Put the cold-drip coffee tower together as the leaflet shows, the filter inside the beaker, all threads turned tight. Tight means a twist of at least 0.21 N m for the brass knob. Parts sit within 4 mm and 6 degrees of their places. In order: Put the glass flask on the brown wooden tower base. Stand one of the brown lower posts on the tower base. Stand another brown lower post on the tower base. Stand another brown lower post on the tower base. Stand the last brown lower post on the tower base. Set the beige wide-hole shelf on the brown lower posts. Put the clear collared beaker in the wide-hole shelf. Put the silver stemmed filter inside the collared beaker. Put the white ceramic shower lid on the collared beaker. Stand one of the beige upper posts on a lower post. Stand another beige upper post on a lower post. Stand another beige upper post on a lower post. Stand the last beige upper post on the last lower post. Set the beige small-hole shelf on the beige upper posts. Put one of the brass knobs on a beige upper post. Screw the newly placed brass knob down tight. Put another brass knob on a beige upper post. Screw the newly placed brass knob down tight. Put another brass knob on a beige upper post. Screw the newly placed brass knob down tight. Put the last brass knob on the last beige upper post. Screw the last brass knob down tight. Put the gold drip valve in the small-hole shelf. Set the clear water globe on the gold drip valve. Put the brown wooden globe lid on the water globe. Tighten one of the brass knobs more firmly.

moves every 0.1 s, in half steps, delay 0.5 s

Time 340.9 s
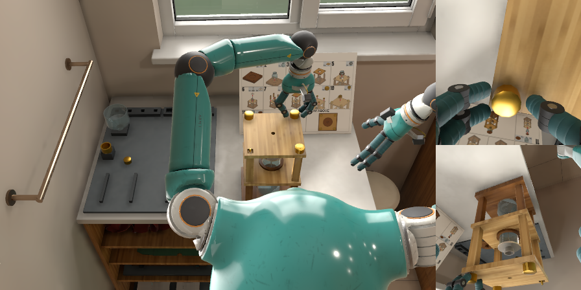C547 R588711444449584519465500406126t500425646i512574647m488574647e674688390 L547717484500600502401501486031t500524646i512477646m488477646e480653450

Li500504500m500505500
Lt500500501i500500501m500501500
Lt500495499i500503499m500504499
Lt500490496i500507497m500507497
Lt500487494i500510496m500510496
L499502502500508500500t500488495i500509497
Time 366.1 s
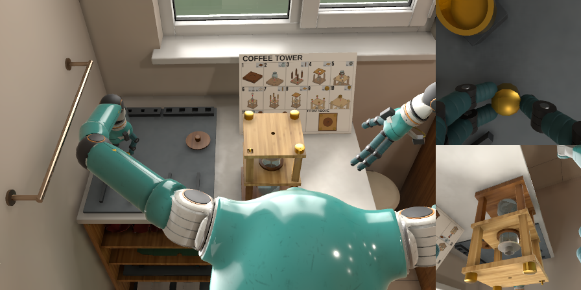C547 R588711444449584519465500406126t500425646i512574647m488574647e674688390 L408780500500600500568500574019t500518645i512482647m488483646e415698430

L587444470496464500500
L587444467497464501500
L587444467497462501500
L583444465497462501500
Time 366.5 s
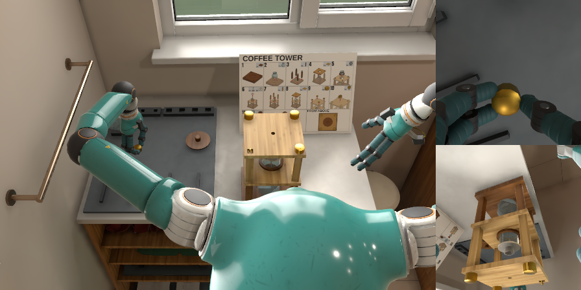C547 R588711444449584519465500406126t500425646i512574647m488574647e674688390 L422766496500600497543502590019t500518645i512482647m488483646e412689426

L584444464497462501500e510472506
L581442462497462501500
L579442461497462501500
L580442459499460502500
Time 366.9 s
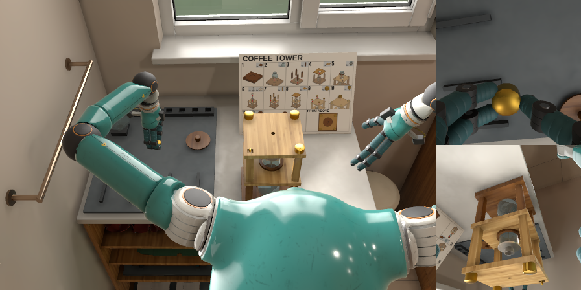C547 R588711444449584519465500406126t500425646i512574647m488574647e674688390 L441754490501600496517504598019t500518645i512482647m488483646e412684425

L579442456499460502500
L579442456499460502500
L577444455502458501500
L578448453502460501500
